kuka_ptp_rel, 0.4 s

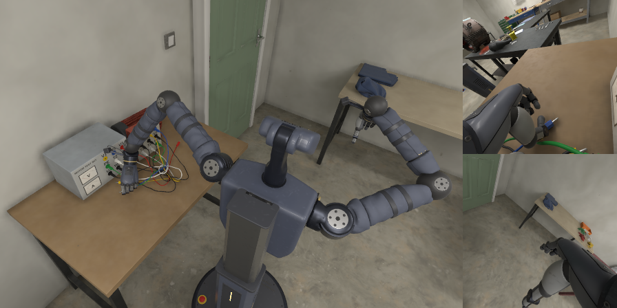R joints 118 47 -78 106 -94 97 -122, 505 -186 397, 0 0 -100, 100 0 0, 96, tips 15 -12 123, 21 106 124, 4 106 125, -13 107 122, -28 104 102. L joints 144 58 104 92 -13 47 -29, -40 658 31, -16 17 -97, 75 67 0, 7, tips 18 -31 106, 18 -63 108, 6 -43 74, -10 -40 66, -21 -39 60. Torso joints 658. Base. Camera -583 -149 1107, 66 32 -68, 49 -87 7

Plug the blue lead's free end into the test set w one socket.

R: PTP_REL {A1 0.09, A2 -0.06, A3 0.04, A4 -0.07, A5 0.06, A6 0.09, A7 0.00}
L: PTP_REL {A1 0.12, A2 0.68, A3 4.07, A4 -2.99, A5 -0.38, A6 5.10, A7 5.33}
L: GRIP(6.7)
